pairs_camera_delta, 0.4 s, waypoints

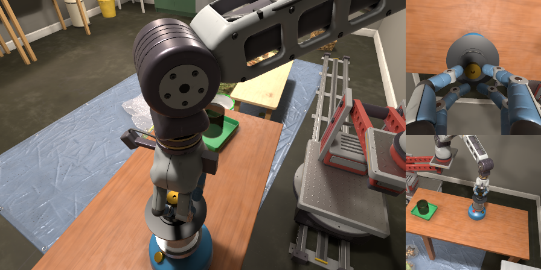R -33 113 413, -2 72 70, 31 -66 69, 32, tips 18 -25 146, 18 23 146, -18 14 143, -18 -14 144. Camera 1337, 1 -72 -69

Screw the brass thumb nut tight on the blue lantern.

position x=+0 y=-13 z=-13 grip=+13 thumb thumb_x=+0 thumb_y=-7 thumb_z=+0 index index_x=+0 index_y=+9 index_z=+0 middle middle_x=+0 middle_y=+18 middle_z=+3 ring ring_x=+0 ring_y=-18 ring_z=+3
